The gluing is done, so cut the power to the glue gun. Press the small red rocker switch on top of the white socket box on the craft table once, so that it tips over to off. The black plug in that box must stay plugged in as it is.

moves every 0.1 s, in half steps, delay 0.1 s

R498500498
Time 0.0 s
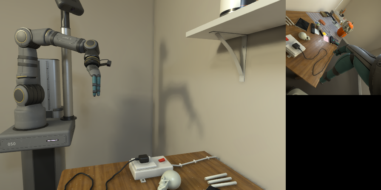C507 R452519427500600500529500404081t513490603i518589604m503590605e364460461

Rt506503501i500503499m500501500
Rt531522501i501508497m500508499
R500498498t548548489i503521488m500521494
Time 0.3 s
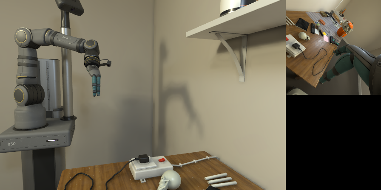C507 R452519428500600500529500404081t517492604i518591604m503590605e364460461

Rt542569472i504526481m500528489
Rt509574460i504522481m500525486
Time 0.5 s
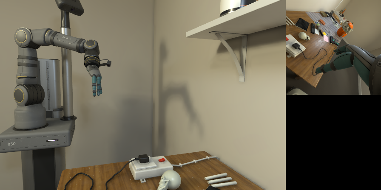C507 R452519428500600500529500404071t553520600i520603597m503605602e364460461

Rt487554468i502512488m500518487
Rt485527483i501504496m500508493
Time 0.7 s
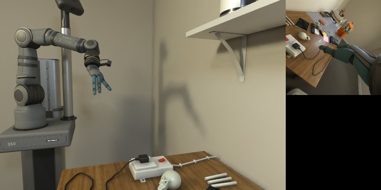C507 R452519428500600500529500404038t563568575i522615587m503621593e364460461

Rt494508494i499500500m500501499
Rt497495505i494481514m500477514
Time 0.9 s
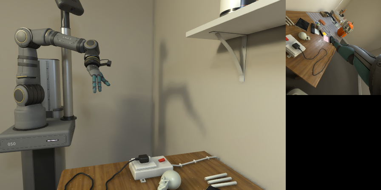C507 R452519428500600500529500404027t553582565i522617586m503626589e364460461

Rt492482510i492452522m500439513
Rt482470509i494435515m501418483
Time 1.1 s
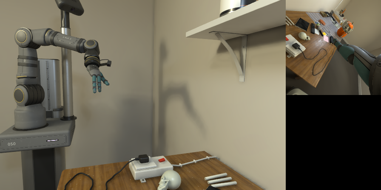C507 R452519428500600500529500404015t551581568i518605596m503612599e364460461

Rt472463499i498450504m502438460
Rt476471494i500474498m502472462
